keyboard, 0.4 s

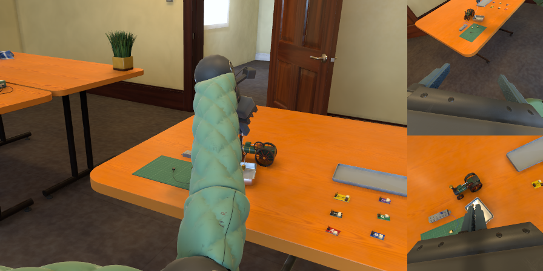R 108 323 898, 39 78 48, 78 0 -63, 4. L -545 228 786, 76 60 23, 4 31 -95, 110. Camera 466, 1 35 93, 100 -1 0

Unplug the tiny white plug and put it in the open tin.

R> a10 f27 s47 k2 j1 x4
